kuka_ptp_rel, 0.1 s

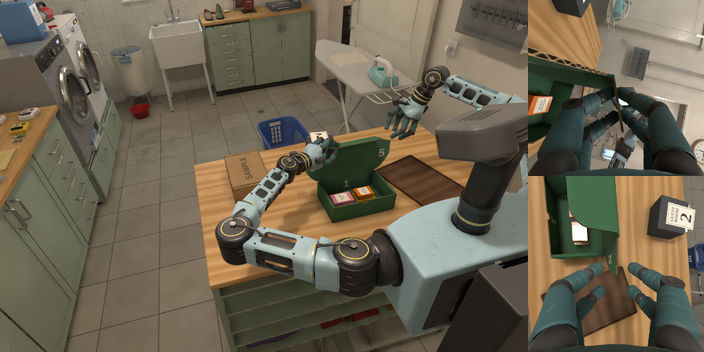R joints 110 42 -94 74 -66 81 -144, 587 -178 1119, 19 37 -91, 98 -8 17, 31, tips 19 -24 131, 19 23 131, -19 24 131, -19 -24 131. L joints 82 59 -86 104 -22 19 -61, 570 66 1118, 45 -89 -12, 25 0 97, 0, tips 19 7 130, 19 -8 130, -19 -2 127, -19 12 131. Torso joints 684. Base. Camera -305 473 1756, 78 -14 -62, -24 -97 -8

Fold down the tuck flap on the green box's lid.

R: GRIP(31.3)
L: PTP_REL {A1 -5.88, A2 -1.16, A3 5.40, A4 -0.42, A5 0.41, A6 0.42, A7 -7.65}
L: GRIP(0.4)
